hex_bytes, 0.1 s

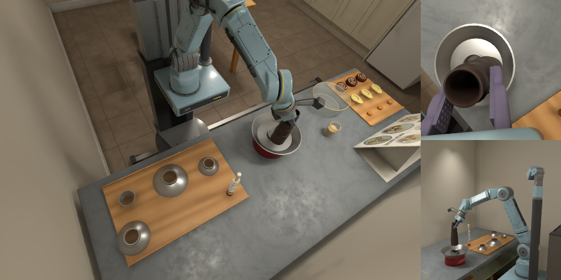R 320 567 419, 58 81 0, 0 0 -100, 37. Base. Camera 831, 7 86 51, 100 -8 0

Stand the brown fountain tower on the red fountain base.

82177184B8107FB7C3FFF800800800
